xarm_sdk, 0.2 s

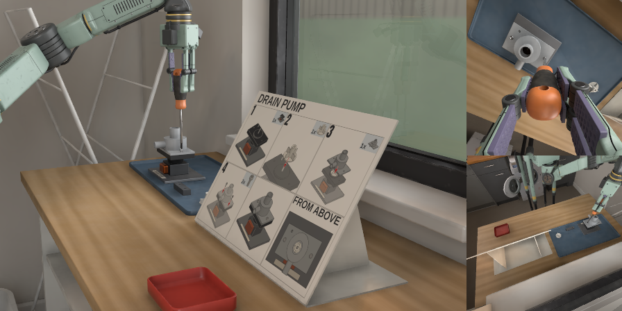R 758 -1 251, 1 0 -100, 34 -94 0, 31. Base. Camera -21 -1272 403, 58 78 -22, 80 -60 0
arm.set_servo_cartesian([758.0, -0.9, 251.4, 179.7, -0.3, 19.8])
arm.set_gripper_position(217)
base.move(0.0, 0.0, 0.0)

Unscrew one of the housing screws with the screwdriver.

arm.set_servo_cartesian([758.2, -2.3, 251.4, 180.1, 0.1, -10.2])
arm.set_gripper_position(2)
base.move(-0.1, 0.0, 0.0)
